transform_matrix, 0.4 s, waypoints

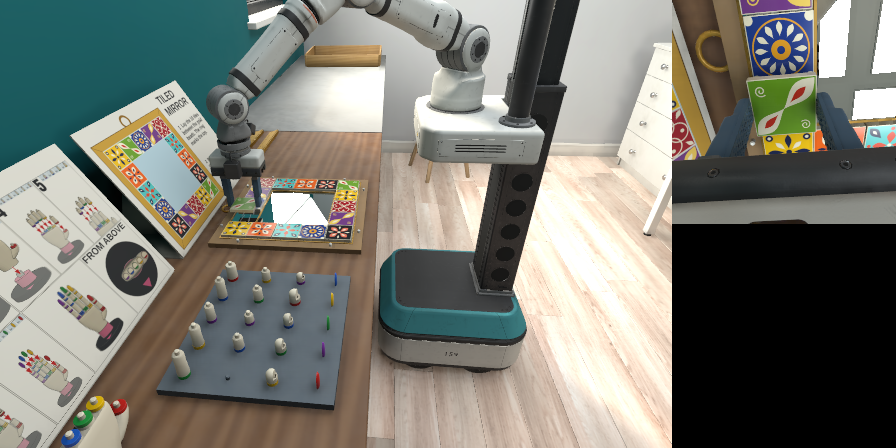R 581 426 51, -1 -1 -100, -100 -1 1, 55. Base. Camera 262 1230 502, 11 -84 -53, -99 -11 -3
matrix: 0.007 -1.000 -0.006 0.581 -1.000 -0.007 -0.013 0.426 0.013 0.006 -1.000 0.051; gripper: 0.055
base: 0.000 0.000 0.000

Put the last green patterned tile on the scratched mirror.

matrix: -0.001 -1.000 0.003 0.580 -1.000 0.000 -0.006 0.438 0.006 -0.003 -1.000 0.041; gripper: 0.047
